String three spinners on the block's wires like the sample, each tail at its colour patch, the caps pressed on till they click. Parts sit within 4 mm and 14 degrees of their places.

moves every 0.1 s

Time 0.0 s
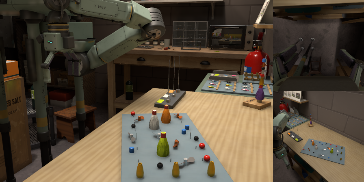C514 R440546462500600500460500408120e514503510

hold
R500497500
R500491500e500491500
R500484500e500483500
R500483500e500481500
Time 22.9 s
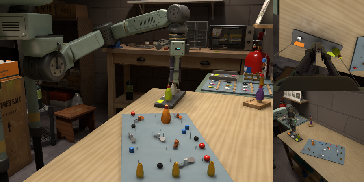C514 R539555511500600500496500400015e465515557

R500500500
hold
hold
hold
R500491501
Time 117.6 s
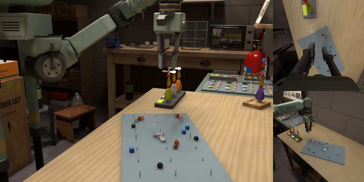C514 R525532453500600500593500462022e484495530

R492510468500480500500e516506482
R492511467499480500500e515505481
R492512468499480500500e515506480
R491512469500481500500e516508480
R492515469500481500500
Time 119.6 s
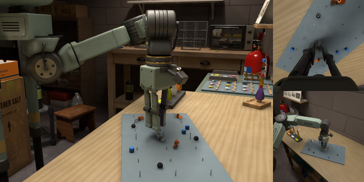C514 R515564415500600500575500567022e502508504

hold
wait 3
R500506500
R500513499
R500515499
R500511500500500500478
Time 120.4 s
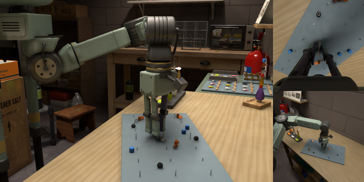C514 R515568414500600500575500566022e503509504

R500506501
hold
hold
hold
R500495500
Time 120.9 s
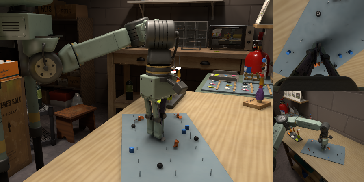C514 R515570415500600500575500566008e503510504

R500488500
R501479503500503500500
R502473507501507500500
R504470513500513500500
R506469519500517500500
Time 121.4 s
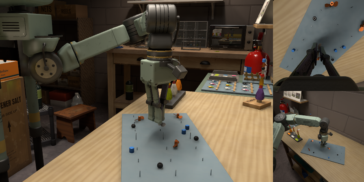C514 R516559417500600500581500559007e501506506

R508469525500520500500
R509472527501520500500
R511475530501520500500
R512478531501520500500
R513480533500520500500
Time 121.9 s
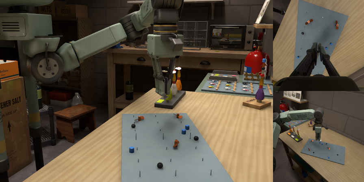C514 R521545432500600500596500527007e497505516

R513482533500520500500
R514484534500520500500
R514485535501520500500e487493519
R514486535501520500500e486491518
R514486535501520500500e487496518
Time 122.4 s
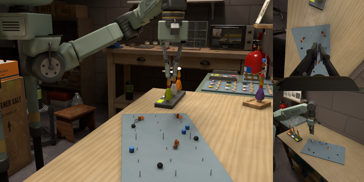C514 R528536449500600500600500491007e492505527

R515488535500520500500e486495516
R515489535500520500500e486493515
R514489535500520500500e489498514
R514490536501520500500e488497513
R514491536501520500500e486493512
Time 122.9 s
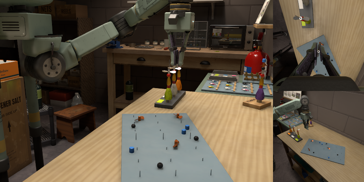C514 R535530468500600500590500456007e485504535

R514490537500520499500e488497512
R513491537500520499500e490499511
R513493537501520500500e487495510
R512493537501520500500e488494509
R511494538500520500500e490499509
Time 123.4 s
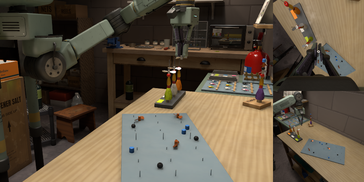C514 R542526487500600500569500427007e479501540

R510495539500520500500e488496509
R509496539501520500500e488495508
R508494539501520499500e490498508
R507496539500520499500
R505498540500520500500e492503508
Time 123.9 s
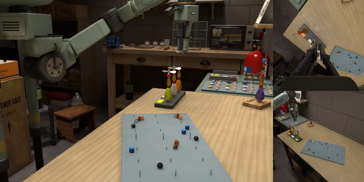C514 R546523507500600500539500408007e474501545

R504499540500520500500e488495507
R502499537501520500500e487496507
R501501533501520499500e492501507
R500504528501519500500
R500505522500516500500
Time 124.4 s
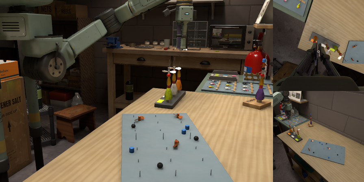C514 R547524526500600500504500400007e469502549

R500505513500510500500
R500505506
R500504502
hold
hold
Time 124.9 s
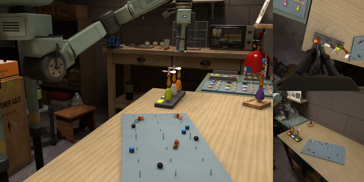C514 R547526529500600500496500400007e468503550

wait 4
R500504500
R499507500
R499508500
R500508500
R500513500
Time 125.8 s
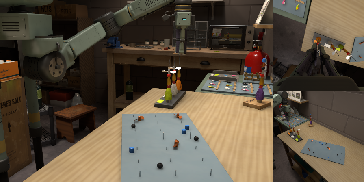C514 R547529529500600500496500400007e468505551

R500519500
R500522500
R500522500
R500518500
R500513500500500500515
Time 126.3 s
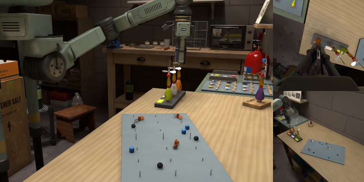C514 R547539529500600500496500400007e467510554

R500506500
hold
hold
hold
hold
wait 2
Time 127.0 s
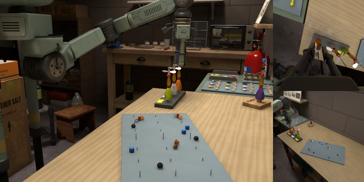C514 R547540529500600500496500400022e467511555

R500489500
R500478500
R500468499
R500467495
R499475480500501500500
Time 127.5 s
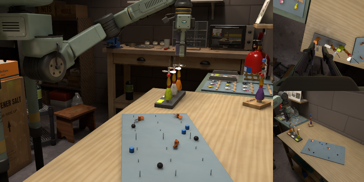C514 R547529529500600500496500400022e468505551

R498487464500502500500
R498495450500504500500
R498499444500504500500
R498503441500505500500
R497505441500505500500
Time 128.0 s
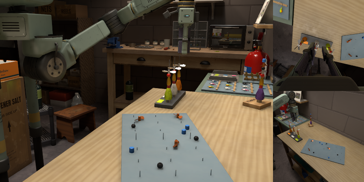C514 R546526504500600500490500401022e475502545

R497507442500505500500
R497508443499504500500
R497509443499504500500e519497478
R497510442499505500500e520497475
R497511442500505500500
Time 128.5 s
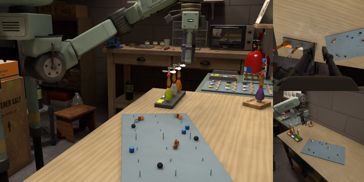C514 R545530474500600500481500402022e485501533

R498513442500505500500
R498514442499505500500
R498515444499505500500
R497517444499505500500
R497519446500505500500
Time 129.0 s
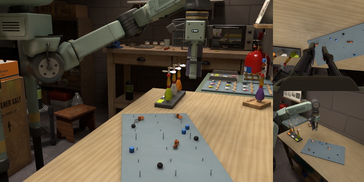C514 R544537447500600500473500404022e496503516

R497522446499505499500
R498524448499504499500
R498528450499504500500
R498533453500505500500
R498536463500504500500
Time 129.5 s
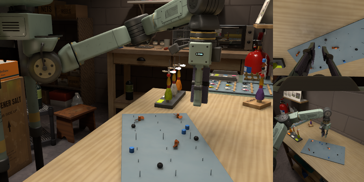C514 R542551418499600501465500406022e504509497

R499534475499503499500
R500527487
R500518496
R500509500
R500503501500500500500
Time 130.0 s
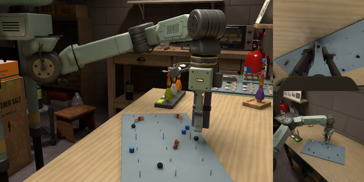C514 R542564411500600500462500407022e507514493

hold
hold
R501500500
hold
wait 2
R500506500
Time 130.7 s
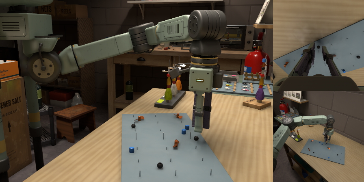C514 R542564411500600500462500407022e507515493

R500511500
R501514500
R500514500
R500511500
R500507500500500500478
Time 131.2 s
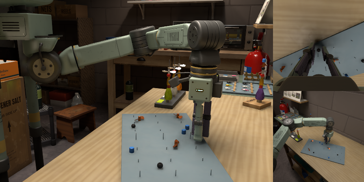C514 R542570411500600500462500407022e508518494

R500504500
hold
hold
hold
hold
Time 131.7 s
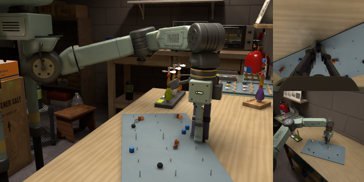C514 R542571411500600500462500407012e508518494

hold
R500491501
R500480504
R498467514500499500500
R496461526500498500500e490477520
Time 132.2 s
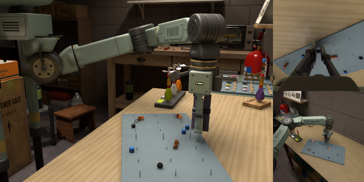C514 R542564413500600500463500407012e506514495

R496461537500496500500
R495464543500495501500
R494468546500494501500
R494471548501493501500
R494473551501493501500
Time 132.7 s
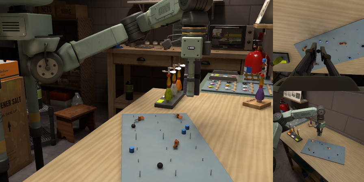C514 R539546435500600499471500404012e498505513

R494475553501493501500
R494477553500493500500
R494478553500493500500
R493480553501493501500
R493481555501492501500
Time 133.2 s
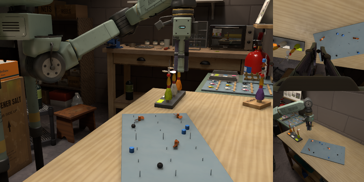C514 R536535459501600499482500402012e486501532

R494483554501492501500e472495529
R494485553500493501500e472496527
R494488548500495500500
R495493541500496500500
R497498528
